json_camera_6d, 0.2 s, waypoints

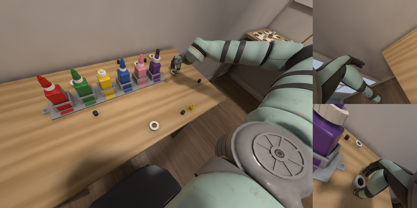R 100 -189 603, -17 54 83, -21 -84 50, 46, tips 13 10 104, 18 69 105, 3 69 105. L -501 57 7, -17 54 82, 75 61 -24, 81, tips 13 10 103, 18 -89 104, 3 -90 105. Base. Camera 406, 17 -54 -83
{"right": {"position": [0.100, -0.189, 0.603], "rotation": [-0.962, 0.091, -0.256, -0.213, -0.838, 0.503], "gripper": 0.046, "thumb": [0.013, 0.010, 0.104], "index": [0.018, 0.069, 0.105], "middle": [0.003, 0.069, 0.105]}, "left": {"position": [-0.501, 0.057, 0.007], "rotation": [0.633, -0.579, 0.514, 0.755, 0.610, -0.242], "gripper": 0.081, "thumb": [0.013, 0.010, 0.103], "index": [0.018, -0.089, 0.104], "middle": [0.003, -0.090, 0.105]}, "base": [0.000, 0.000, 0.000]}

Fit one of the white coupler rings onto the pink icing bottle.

{"right": {"position": [0.098, -0.184, 0.612], "rotation": [-0.962, 0.091, -0.256, -0.213, -0.838, 0.502], "gripper": 0.023, "thumb": [0.013, 0.022, 0.104], "index": [0.018, 0.057, 0.105], "middle": [0.003, 0.057, 0.105]}, "left": {"position": [-0.501, 0.058, 0.007], "rotation": [0.633, -0.579, 0.514, 0.755, 0.610, -0.242], "gripper": 0.081, "thumb": [0.013, 0.010, 0.103], "index": [0.018, -0.089, 0.104], "middle": [0.003, -0.090, 0.105]}, "base": [0.000, 0.000, 0.000]}
